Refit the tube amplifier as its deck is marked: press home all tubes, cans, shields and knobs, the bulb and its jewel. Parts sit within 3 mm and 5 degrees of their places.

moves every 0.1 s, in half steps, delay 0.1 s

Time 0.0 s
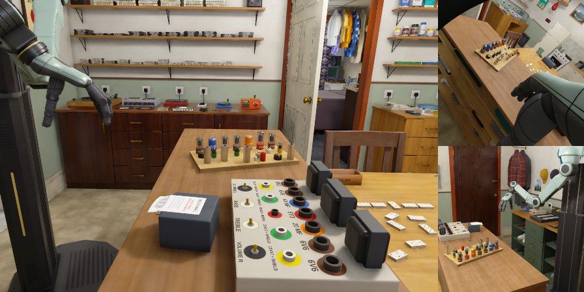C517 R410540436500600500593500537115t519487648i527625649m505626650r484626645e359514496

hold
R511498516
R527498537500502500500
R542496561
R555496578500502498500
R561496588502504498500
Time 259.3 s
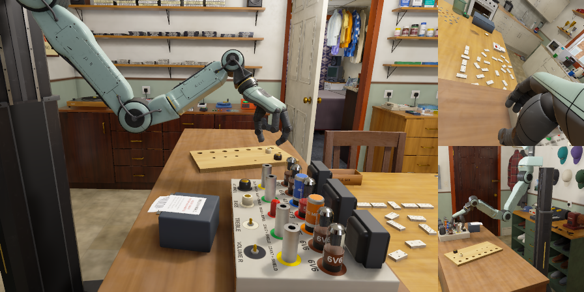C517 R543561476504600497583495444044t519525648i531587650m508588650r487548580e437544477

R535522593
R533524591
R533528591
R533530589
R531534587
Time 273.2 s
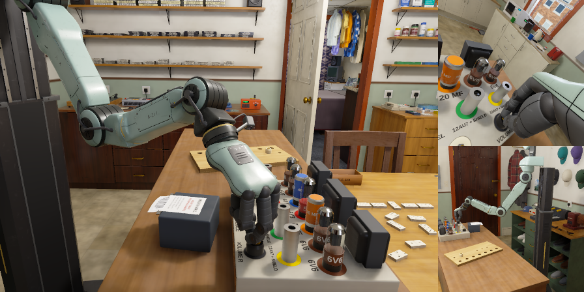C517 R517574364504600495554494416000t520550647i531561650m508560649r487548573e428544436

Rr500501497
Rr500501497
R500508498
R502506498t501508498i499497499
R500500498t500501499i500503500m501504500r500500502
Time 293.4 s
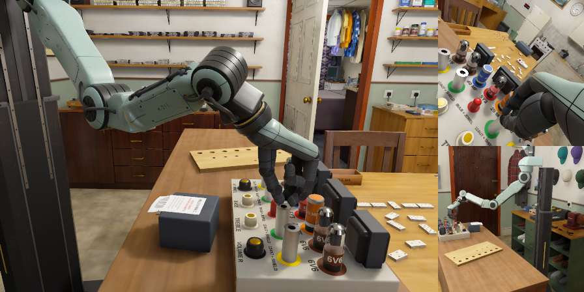C517 R533563378505600501597495525008t520544648i531570650m508572649r487549574e438528419

Ri500506500
Rm500501500
hold
hold
hold
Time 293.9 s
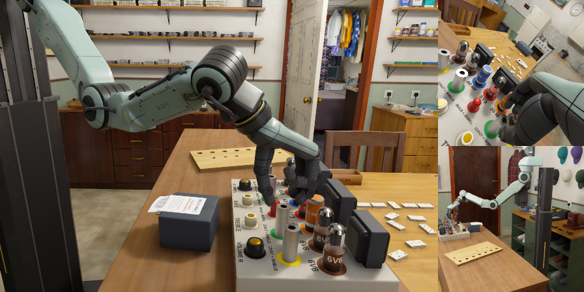C517 R532562378505600501597495525036t520528649i531584650m508583650r487548580e438528419

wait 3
Rt500502500i500498500
R500510502t500505500i500495500m500496500
R500520500t500506500i500494500m500495500
R500528500t500505500i500494500m500495500
R500530500t500505500i500494500m500495500
R500522500t500504500i500494500m500495500
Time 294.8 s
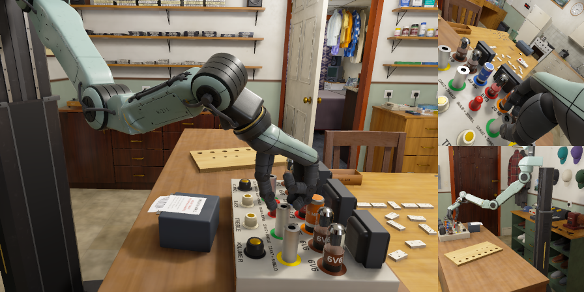C517 R533566378505600501597495525025t520534649i531578650m508579650r487548580e438528419

R500510500t500505500m500495500
R500504500t500499500i499499499m500495500
Rt500504499i499496499m500499499
Rt500509497i499493498m500497498r500501498
Rt501515496i499491498m500495498r500500496
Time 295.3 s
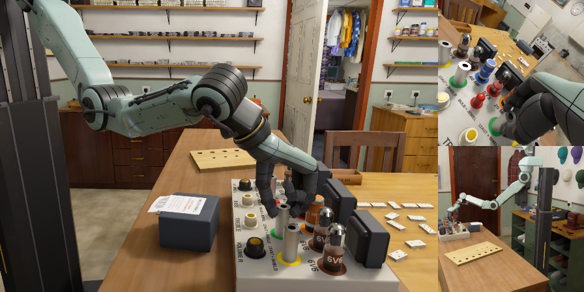C517 R533569378505600501597495525019t520536649i531574650m508574650r487548580e437529420

Rt501516496i498491498m500494498
Ri498491497r500500496
Rr500500497
Rr500500497
Rr500501497
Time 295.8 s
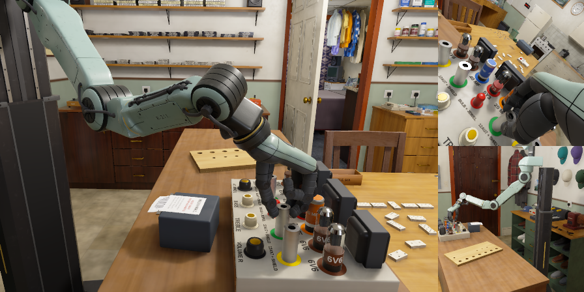C517 R533569378505600501597495525017t519537649i531574650m508573650r487548574e437529420

R500498500
R500496500r500501497
R500494500
Rt501510497i499493498m500496498r500501497
R500494500t502511497i499492498
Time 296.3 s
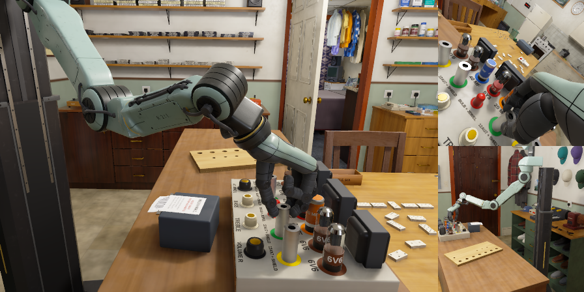C517 R533569378505600501597495525017t519537649i531574650m508574650r487550569e437529420

Rt502512497m500495498r500502498
Rt502514496i498491498
Rt501515496i498491497
hold
hold
R498498500
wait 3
Rt501509498i499494499m500496499
Rt500501500i500499500m500499500
Rt500499500i500501500m500501500
hold
Rt500500499i500501499m500501499
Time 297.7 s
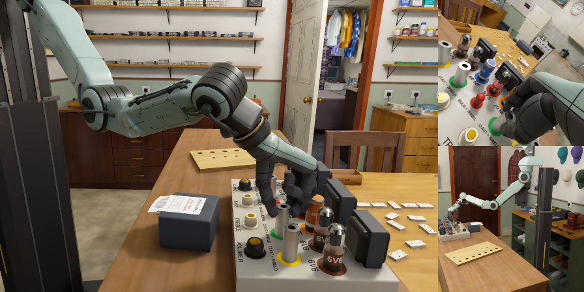C517 R533569378505600501597495525020t519536649i532575651m508575650r487552567e437529420

R500500502t500499500m500501500
Rt500496500i500504500m500504500
Rt500495500i499506500m500506500r500498505
Rt500497500i499504500m500503500r500497508
Rt500500499i499501500r500498509
R500496500t500501500i500499500r500499507
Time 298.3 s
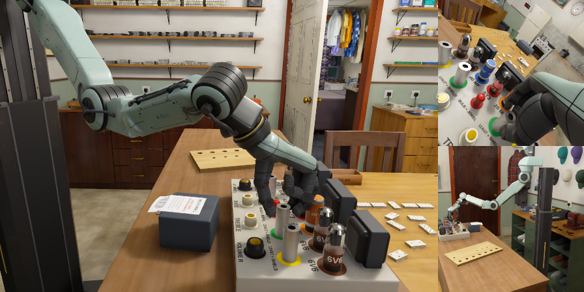C517 R533569378505600501597495525030t519531649i531581650m508580650r487550572e437529420

R500484500t500501500
R500470498r500500502
R500462500r500500501
R500466500r500500501
R500480500
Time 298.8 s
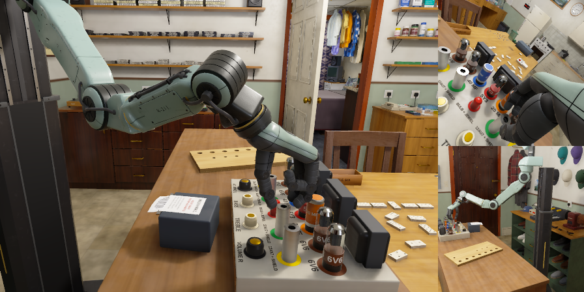C517 R533563378505600501597495525029t519532649i531580650m508580650r487549579e438528419

hold
hold
R500476494500498500500m500501500
R499448484500496500500t500496500i500504500m500504500
R499428462500490500500t500493500i500507500m500508500
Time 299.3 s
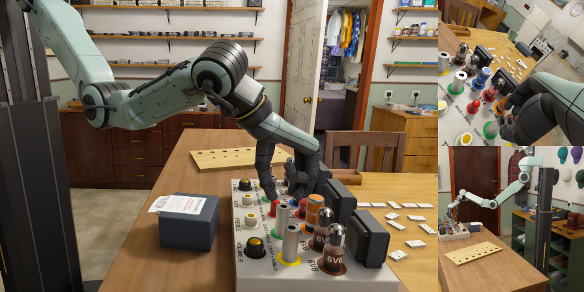C517 R533559377505600501597495525029t519532649i531580650m508580650r487549580e439527418

R498424444500486500500t500490500i500510500m500510500
R500430432500484500500t500490500i500509500m500509500
R500442430502484500500
R500460436500484500500
R498480448500486500500
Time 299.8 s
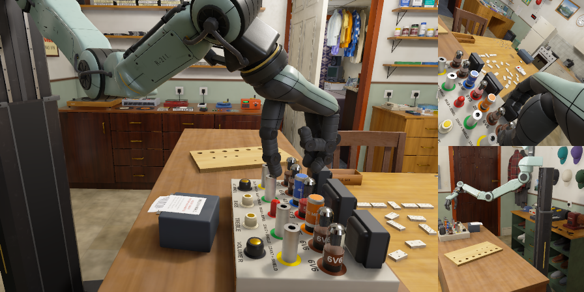C517 R532540362505600502593494537053t519520649i531592650m508592650r487549580e445506404

R499494468500492500500
R500498488
R500500498498500500500
hold
hold
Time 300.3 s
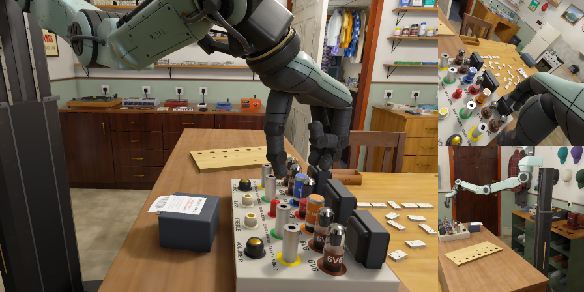C517 R532537354505600503590495544054t519519649i531593650m508593650r487549580e446493397

hold
hold
hold
hold
hold
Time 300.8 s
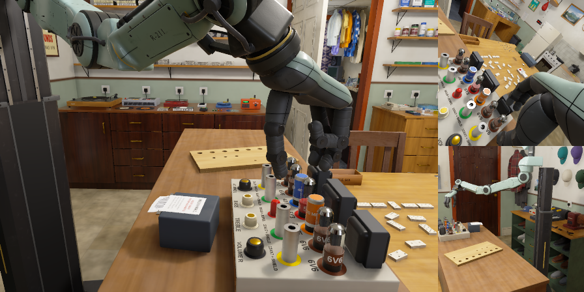C517 R532537354505600502590495544054t519519649i531593650m508593650r487549580e446494398

hold
hold
hold
hold
hold
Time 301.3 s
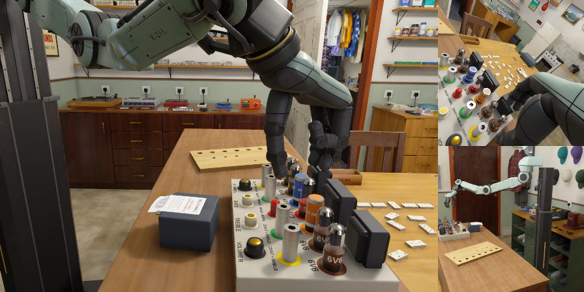C517 R532537355505600502590495544054t519519649i531593650m508593650r487549580e446494398

done
